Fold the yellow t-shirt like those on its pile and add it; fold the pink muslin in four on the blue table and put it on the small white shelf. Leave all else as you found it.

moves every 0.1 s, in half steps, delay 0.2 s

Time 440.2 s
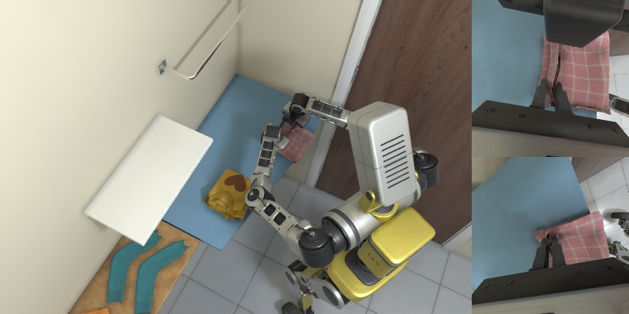C560 R562881512502598518573511433015e627831473 L546882496522587544570517431015e520833401

R485498514500500500516 L484498515500500500516
R483494514 L484492515
R484490513500500500504 L487488513500500500504
R488480510 L490482511
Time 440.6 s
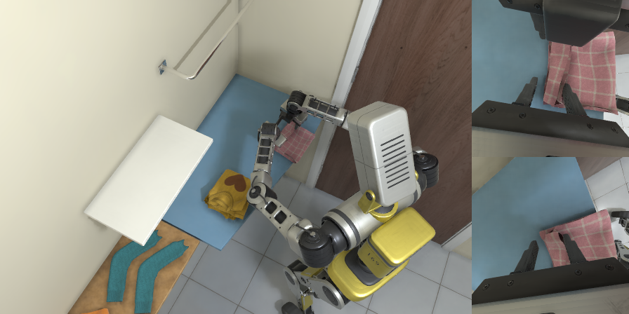C560 R559880515503598518573510432050e623829473 L543882499523587544570517430050e521831403

R493474507 L493474507
R498468504 L495466503
R498464501 L498464501
R503466498 L503468498
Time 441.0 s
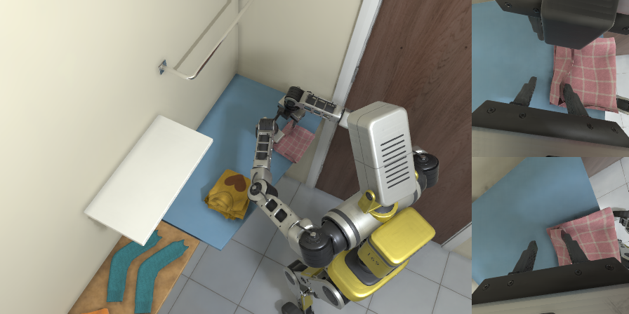C560 R557876517503598518573510432054e619825473 L541877501523587544569517430054e522828405

R507472496 L504474495
R505486497 L502484496
hold
R500500500
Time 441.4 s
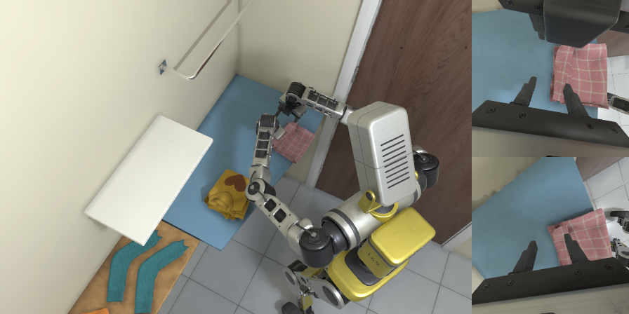C560 R558869517503598518573511432054e620823474 L542871500523587544570517430054e520826405

R500500500
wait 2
R502502499503500505500 L504502495503500508500e489498495
R506502494508500512500 L506502491506500513500
R509502492511498517500 L508500487508500516500
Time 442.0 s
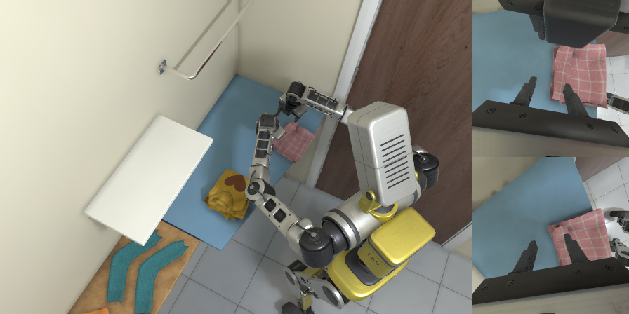C560 R558869516503598518573510432054e620823474 L542871500523587544570517430054e520826405

R511502491512498518495 L510500486510500519495
R511504491513498520500 L512502485510500522500
R512504490516498521500 L512502482509500525500
R513506487515498523500 L514504481511500528500
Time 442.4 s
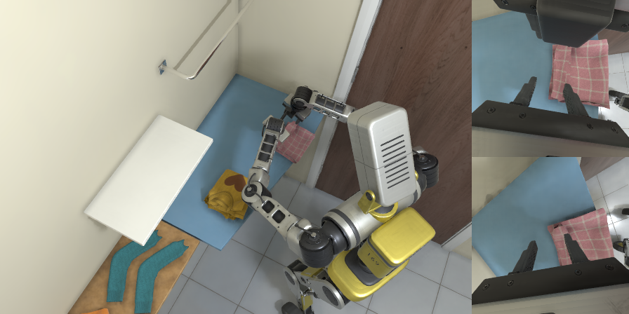C560 R559870515492596525571523434050e630829475 L543871498513586549567529432054e516827402

R513506487516498525495 L513504480513500530495
R513506487518498527500 L515506478513500530500
R513508487518498527500 L516506480513500530500
R513510487518498527500 L516506480513500530500
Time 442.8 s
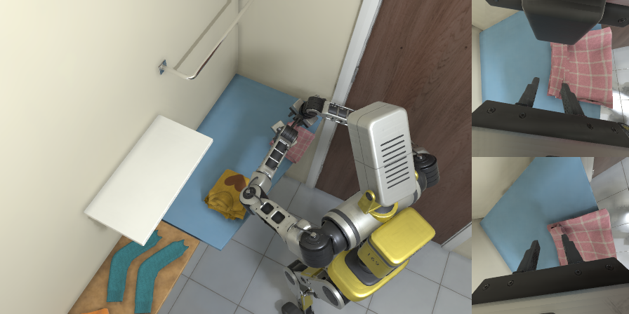C560 R562871513478591535567540438044e643836474 L546871495498583555560545434044e515829399

R513508487516498525492 L516506480511500528492
R514508488518498524500 L516508480512500526500
R512508490517498522500 L514508481512500526500
R511510488514498522500 L512506482511500524500
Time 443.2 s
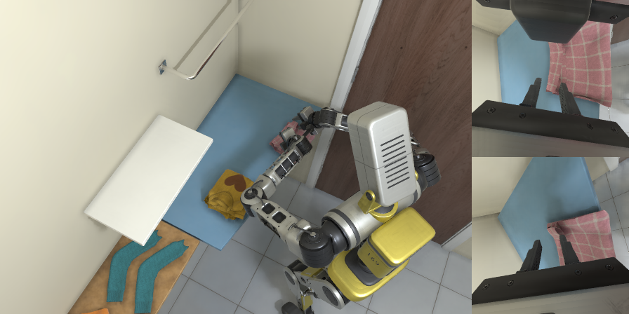C560 R565872510459578547557562447036e657841470 L549873490478574563547565440036e516831399

R510508489512498518500 L510506486510500522500
R509508492511500517500 L508506487508500519500
R506506494509500513500 L508506490505500516500
R504504495505500508500 L506504494504500509500
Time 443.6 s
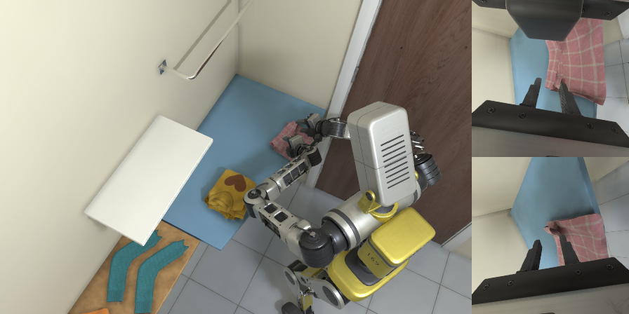C560 R567874507447565554547576455036e667845465 L552874486466563569534577446036e518833399

hold
hold
hold
R496510505508492495500
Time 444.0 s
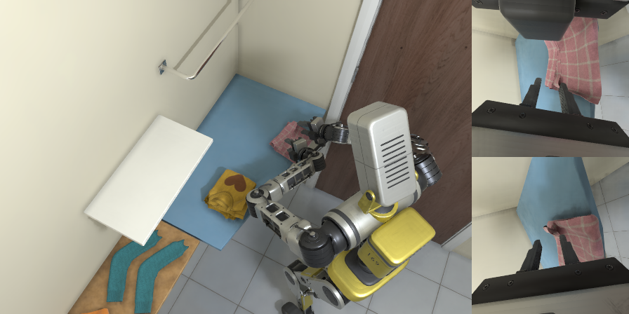C560 R568875506442559557541581459036e671846462 L553875484461558571528581449036e519835399

R494520509516486487500
R492524513518482483500
R489524512520482482500
R487522513521482484500
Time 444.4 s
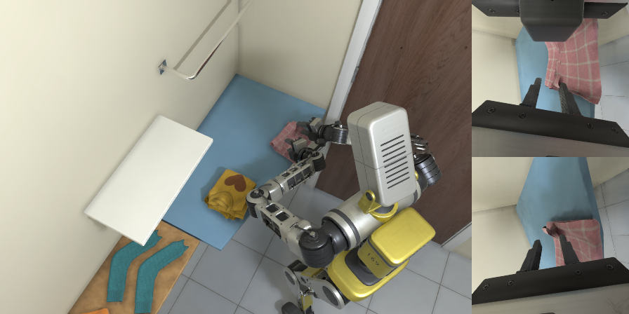C560 R568876507442558557545581463036e670846462 L553875484461559571528581449036e519835399

R486518512518484488500
R486510512512490492500
R485506510507494496500
R483502511
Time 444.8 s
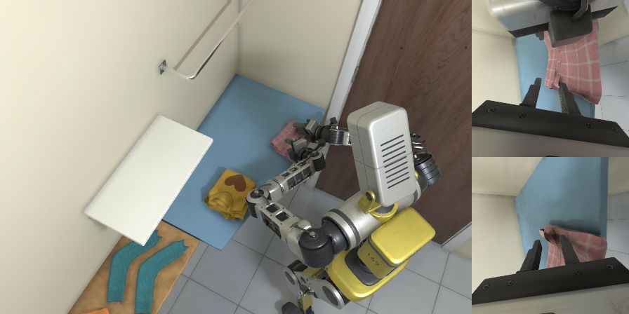C560 R565881510441556558559579484036e668845464 L553875484461559571528581449036e519835399

R485500510
R492500505
hold
hold
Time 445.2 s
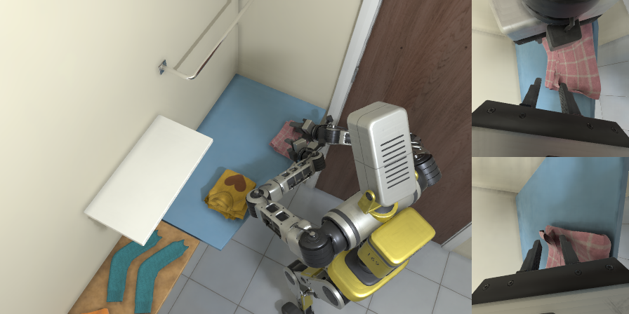C560 R562882512441556558561578488036e664845465 L553875484461559571528581449036e519835399

R500494500502500499500
R499490503504498499500
R494492506504498499500
R489498509504498499500
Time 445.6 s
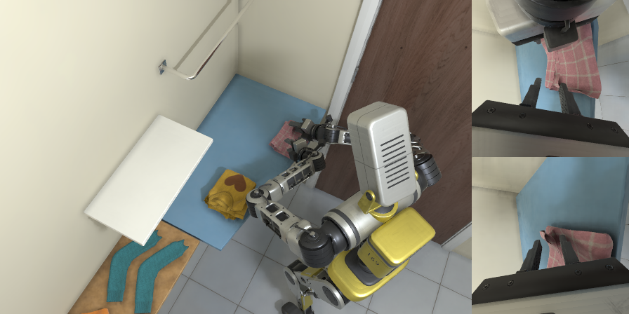C560 R561881512441555558562578489036e664845465 L553875484461559571528581449036e519835399

R487498509506498501500
R488498508505500504500
R488496508505502508500
R488492508506502513500
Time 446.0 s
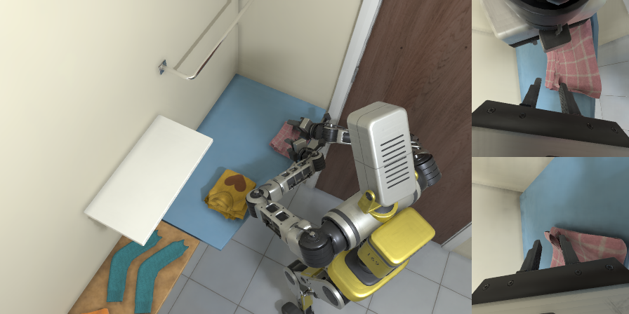C560 R559881514440553559562578492036e663845465 L553875484461559571528581449036e519835399

R490488507507502514500
R493488504504504514500
R497494502502502511500
hold
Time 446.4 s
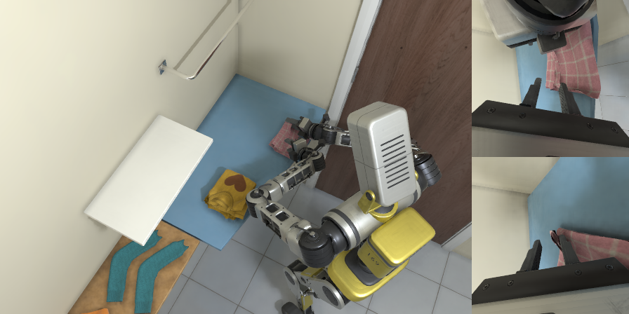C560 R557879516437546562555583495036e661848463 L553875484461559571528581449036e519835399

hold
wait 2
R496502501498500497500
R492506503496500493488
R497508502492500491500
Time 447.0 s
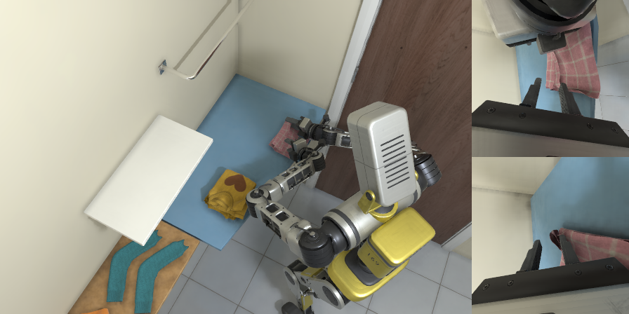C560 R556878516435542563551586495036e662849462 L553875484461559571528581449036e519835399

R503512501489500490488
R507512500489502490500
R509512499490502492494
R509512499491502494494
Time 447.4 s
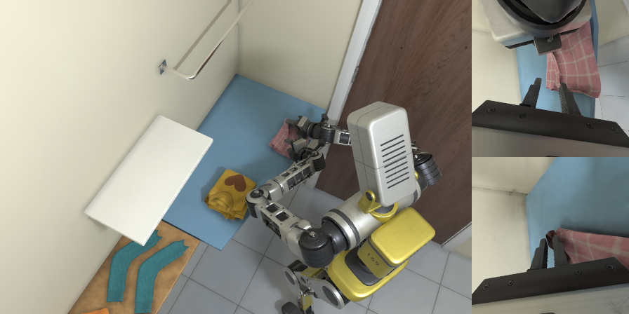C560 R556880516437548561555583491013e660847464 L553875484461559571528581449036e519835399

R506510498495500496495
R504506499496500498500
hold
R500500500500500500500
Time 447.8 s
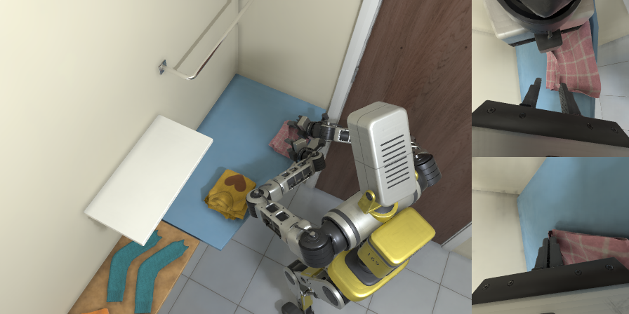C560 R558882516441555558559579485002e660846466 L553875484461559571528581449036e519835399

hold
hold
hold
R502496499497500499500
R505490497496500501500
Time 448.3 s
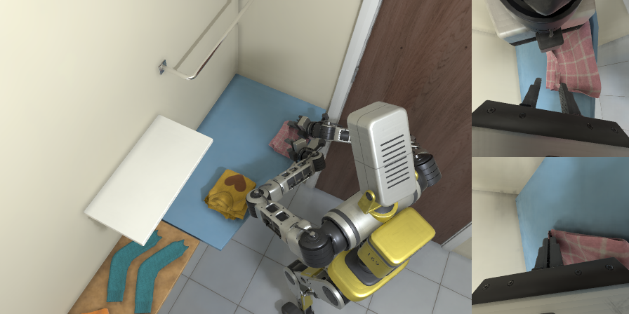C560 R558883516441556558560579485002e660845466 L553875484461559571528581449036e519835399

R508486495496502501500
R508484495493502500500
R507482493493502500500
R508480495493502500500
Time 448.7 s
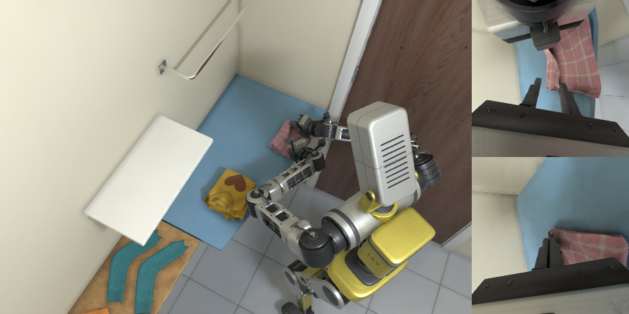C560 R559881515441557557559579482002e661844466 L553875484461559571528581449036e519835399

R510480493490502499500
R510480493490502499500
R509482492493500500500
R507484493493500500500
